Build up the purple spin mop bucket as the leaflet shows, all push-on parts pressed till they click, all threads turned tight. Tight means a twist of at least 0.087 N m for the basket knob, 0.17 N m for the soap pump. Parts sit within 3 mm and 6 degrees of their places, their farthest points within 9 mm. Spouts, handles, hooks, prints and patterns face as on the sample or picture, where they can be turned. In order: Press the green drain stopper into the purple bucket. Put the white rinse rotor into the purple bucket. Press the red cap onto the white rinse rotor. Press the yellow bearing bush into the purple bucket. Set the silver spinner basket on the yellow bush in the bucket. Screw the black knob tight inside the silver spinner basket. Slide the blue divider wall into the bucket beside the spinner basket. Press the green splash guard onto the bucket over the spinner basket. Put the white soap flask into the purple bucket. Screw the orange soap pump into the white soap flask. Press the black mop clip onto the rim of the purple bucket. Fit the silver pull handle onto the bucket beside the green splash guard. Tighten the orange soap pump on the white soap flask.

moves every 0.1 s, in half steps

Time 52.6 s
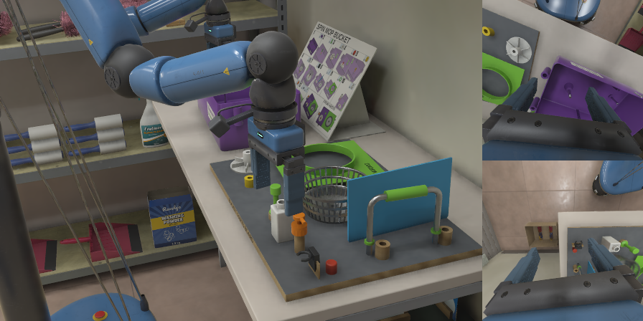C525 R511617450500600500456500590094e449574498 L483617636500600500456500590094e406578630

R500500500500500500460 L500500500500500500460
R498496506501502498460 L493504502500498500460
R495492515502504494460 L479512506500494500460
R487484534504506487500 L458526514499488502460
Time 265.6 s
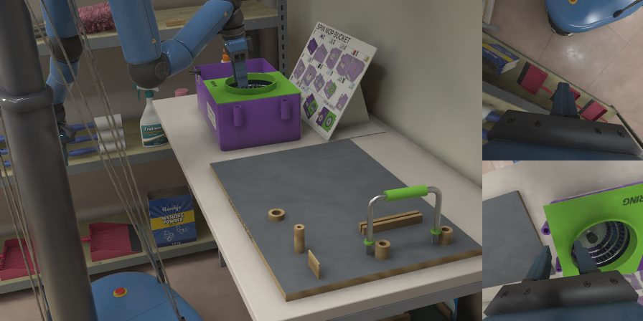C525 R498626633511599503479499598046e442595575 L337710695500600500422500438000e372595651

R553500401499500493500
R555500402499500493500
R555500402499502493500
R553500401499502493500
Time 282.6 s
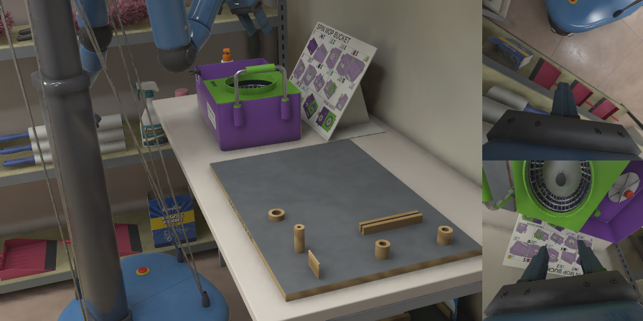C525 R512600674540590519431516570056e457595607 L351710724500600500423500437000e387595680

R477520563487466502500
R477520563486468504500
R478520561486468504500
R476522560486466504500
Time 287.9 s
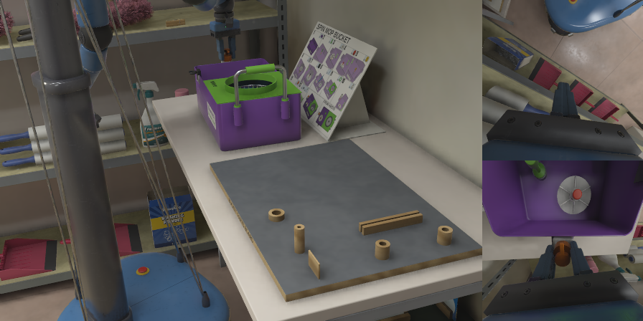C525 R483636742500600500408500461031e466563665 L351711724500600500423500437000e387595680

hold
hold
R499500497500502500504
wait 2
R499500497499510502500
R499500497499518502500
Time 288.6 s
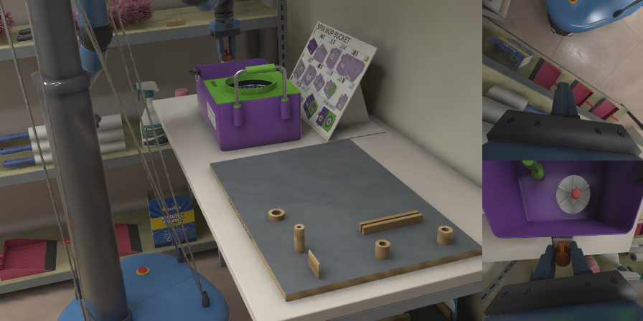C525 R483636742500600500407500464031e466563665 L351711724500600500423500437000e387595680

R498500499500514500500
hold
hold
R498500499500502500520
hold
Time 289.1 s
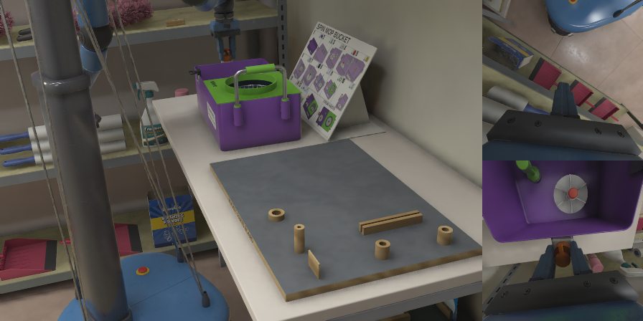C525 R483636741500600500405500469031e466563664 L351710724500600500423500437000e387595680

hold
hold
R500498500
hold
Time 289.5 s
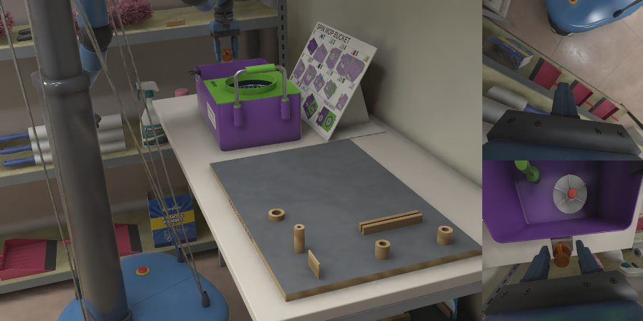C525 R483636741500600500405500470051e466563664 L351710724500600500423500437000e387595680

hold
hold
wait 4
R499484502
R500466500
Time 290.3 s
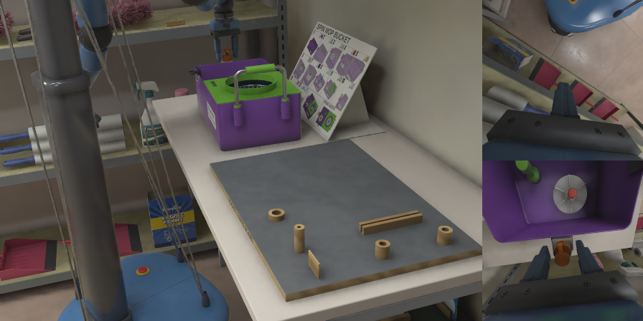C525 R483635742500600500405500470051e466563664 L351711724500600500423500437000e387595680

R500450500
R497442498500500500519
R476448494
R452458487502500501500
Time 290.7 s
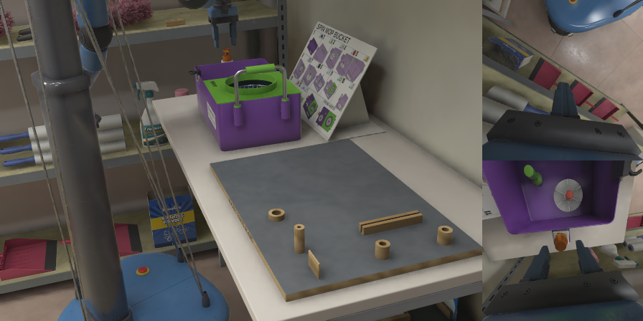C525 R481624741500600501405500470053e465566662 L351710724500600500423500437000e387595680

R430460482503500499500
R415462480
R412474476
R418486475497500501500
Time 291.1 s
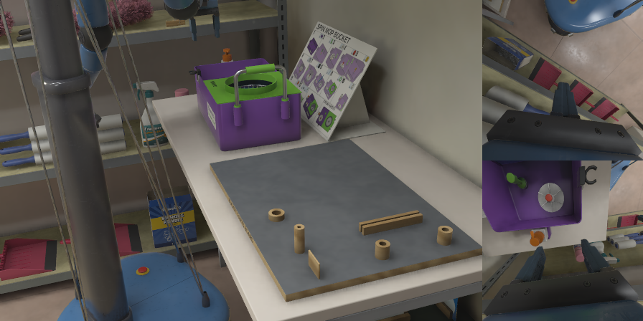C525 R464616737501600502405501470070e457572657 L351710724500600500423500437000e387595680

R438494479
R462498486496500503500
R483500493
hold
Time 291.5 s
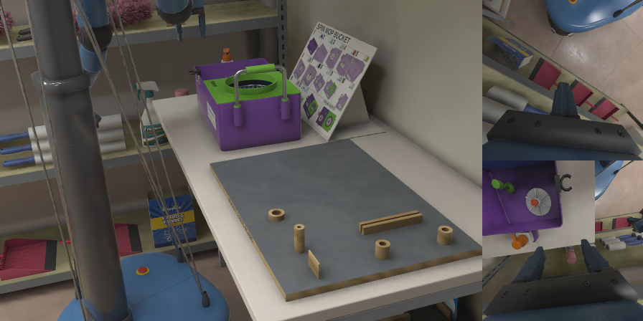C525 R454615733500600500405500470070e453574655 L351710724500600500423500437000e387595680

hold
hold
hold
hold
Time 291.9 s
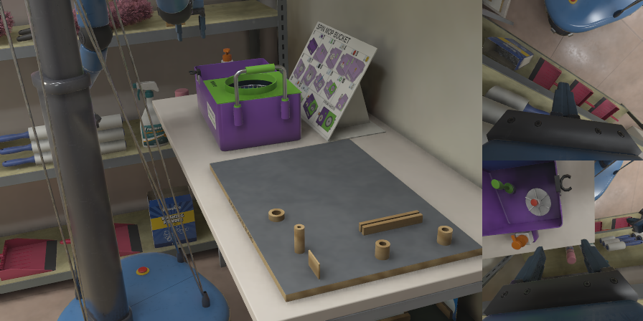C525 R454615733499600500405500470070e453574655 L351710724500600500423500437000e387595680

hold
hold
hold
hold
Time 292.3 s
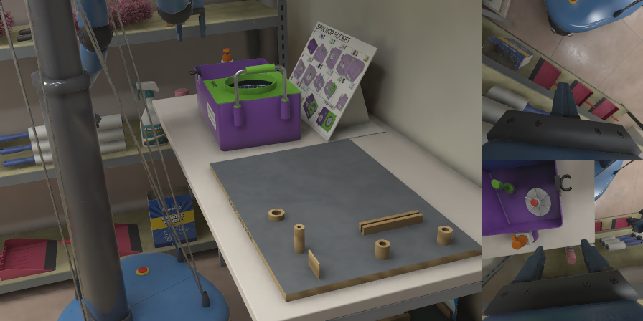C525 R455615733499600500405500470070e453574655 L351710724500600500423500437000e387595680

done
